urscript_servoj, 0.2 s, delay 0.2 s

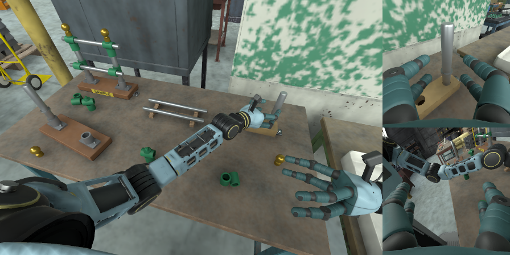R joints 3 29 1 117 113 -88 54, 365 -105 245, -12 98 -15, 90 5 -44, 112, tips 19 -66 131, 19 66 131, -19 66 131, -19 -66 131. L joints 32 1 -31 71 26 -20 80, 689 -35 149, 82 -53 -21, -54 -84 0, 51, tips 19 34 131, 19 -34 131, -19 -33 131, -19 33 131. Torso joints 751. Base. Camera 125 30 609, 61 26 -75, 40 -92 0
servoj([0.0545, 0.5145, 0.0178, 2.0415, 1.9682, -1.5390, 0.9348]) # right
rq_move(0) # right
set_thumb([0.019, -0.066, 0.131]) # right
set_index([0.019, 0.066, 0.131]) # right
set_middle([-0.019, 0.066, 0.131]) # right
set_ring([-0.019, -0.066, 0.131]) # right
servoj([0.5578, 0.0116, -0.5452, 1.2321, 0.4608, -0.3539, 1.3976]) # left
rq_move(138) # left
set_thumb([0.019, 0.034, 0.131]) # left
set_index([0.019, -0.034, 0.131]) # left
set_middle([-0.019, -0.033, 0.131]) # left
set_ring([-0.019, 0.033, 0.131]) # left
set_torso([0.751])
set_base([0.000, 0.000, 0.0000])

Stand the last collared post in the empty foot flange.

servoj([0.7739, -0.0538, -0.6772, 0.8698, 0.6561, -0.1936, 1.3365]) # left
rq_move(157) # left
set_thumb([0.019, 0.031, 0.131]) # left
set_index([0.019, -0.031, 0.131]) # left
set_middle([-0.019, -0.031, 0.131]) # left
set_ring([-0.019, 0.031, 0.131]) # left
